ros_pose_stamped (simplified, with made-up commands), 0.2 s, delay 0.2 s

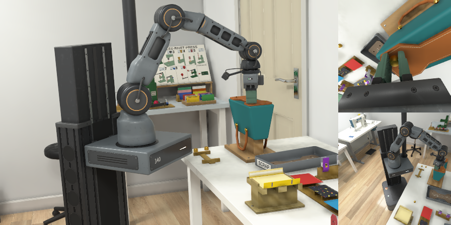R 369 339 238, 0 0 -100, -35 94 0, 17. Base. Camera 1114 -1376 543, -54 82 -18, 84 54 -6
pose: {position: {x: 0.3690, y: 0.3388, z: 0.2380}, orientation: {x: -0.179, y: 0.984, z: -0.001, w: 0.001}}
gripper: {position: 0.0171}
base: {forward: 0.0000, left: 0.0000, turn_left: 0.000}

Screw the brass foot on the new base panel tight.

pose: {position: {x: 0.3689, y: 0.3390, z: 0.2378}, orientation: {x: 0.297, y: 0.955, z: 0.001, w: 0.005}}
gripper: {position: 0.0000}
base: {forward: 0.0001, left: 0.0000, turn_left: 0.000}
